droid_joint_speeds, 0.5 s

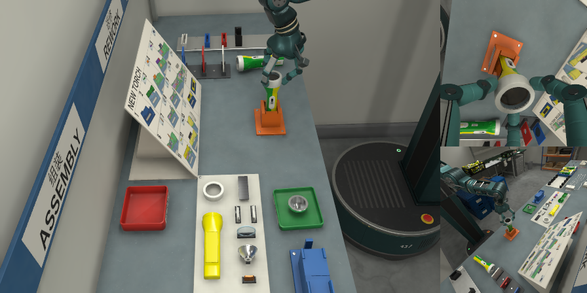R joints -20 54 31 12 -108 28, 589 192 174, 24 -2 -97, 96 -11 25, 50, tips 0 -33 151, 29 17 152, -29 17 152. Torso joints 811. Base. Camera 712 1149 878, 3 -70 -72, -100 0 -3

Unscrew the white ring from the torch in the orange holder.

[-0.03, -0.06, 0.15, -0.89, 0.06, -2.18, 0.76, 0.000, 0.000, 0.000, 0.000, 0.000, 0.000, 0.000, 0.000, 0.000, 0.000, 0.000, 0.000, 0.000]
